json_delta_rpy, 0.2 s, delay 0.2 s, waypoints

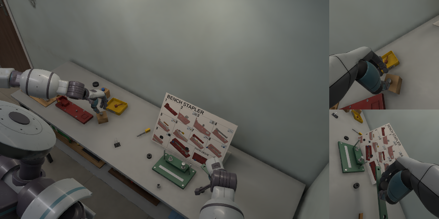R 626 -481 189, 27 -13 -95, 74 67 11, 28, tips 22 33 153, 34 82 154, 9 81 154. L 692 313 101, 1 0 -100, -100 -9 -1, 25, tips 21 -35 153, 34 -81 155, 9 -81 155. Base. Camera -37 -653 1250, 58 40 -71, 58 -82 1

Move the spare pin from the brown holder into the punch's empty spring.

{"right": {"position": {"x": -0.2, "y": 0.2, "z": 0.9}, "rotation": {"roll": -0.2, "pitch": 0.1, "yaw": 0.1}, "grip": 0.11, "thumb": {"thumb_x": 2.4, "thumb_y": 31.0, "thumb_z": -10.1}, "index": {"index_x": -2.3, "index_y": -16.0, "index_z": -4.8}, "middle": {"middle_x": -0.4, "middle_y": -13.7, "middle_z": -5.2}}, "left": {"position": {"x": -0.7, "y": 0.7, "z": -38.3}, "rotation": {"roll": 0.0, "pitch": 0.1, "yaw": 0.0}, "thumb": {"thumb_x": 0.2, "thumb_y": 0.5, "thumb_z": 0.0}, "index": {"index_x": 0.0, "index_y": -0.1, "index_z": 0.0}, "middle": {"middle_x": 0.0, "middle_y": -0.6, "middle_z": 0.0}}, "base": {"forward": 0.1, "left": -0.2, "turn_left": -0.1}}
